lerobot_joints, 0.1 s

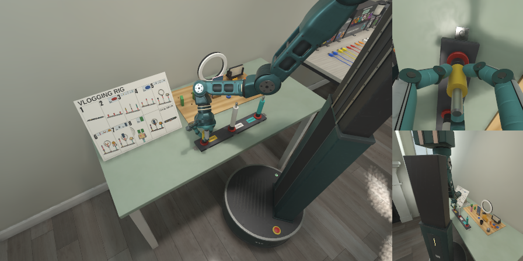R joints 3 15 61 35 -97 61, 418 42 67, -1 -1 -100, 40 -92 0, 19, tips 0 -18 151, 15 9 151, -16 9 151. Torso joints 838. Base. Camera 303 674 846, 16 -64 -76, -97 -24 0
{"j1.pos": 3.4, "j2.pos": 15.2, "j3.pos": 61.4, "j4.pos": 34.8, "j5.pos": -96.7, "j6.pos": 61.2, "grip.pos": 13, "thumb_x.pos": 0.0, "thumb_y.pos": -17.7, "thumb_z.pos": 151.4, "index_x.pos": 14.8, "index_y.pos": 8.6, "index_z.pos": 150.8, "middle_x.pos": -16.1, "middle_y.pos": 9.3, "middle_z.pos": 151.5, "t1.pos": 838.3, "forward.pos": 0.0, "left.pos": 0.0, "turn_left.pos": 0.0}

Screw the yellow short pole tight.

{"j1.pos": 5.4, "j2.pos": 8.2, "j3.pos": 71.3, "j4.pos": 40.4, "j5.pos": -82.9, "j6.pos": 82.7, "grip.pos": 3, "thumb_x.pos": 0.0, "thumb_y.pos": 3.1, "thumb_z.pos": 140.4, "index_x.pos": -9.2, "index_y.pos": -5.5, "index_z.pos": 133.9, "middle_x.pos": 10.4, "middle_y.pos": -6.4, "middle_z.pos": 133.6, "t1.pos": 838.3, "forward.pos": -0.1, "left.pos": 0.0, "turn_left.pos": 0.0}
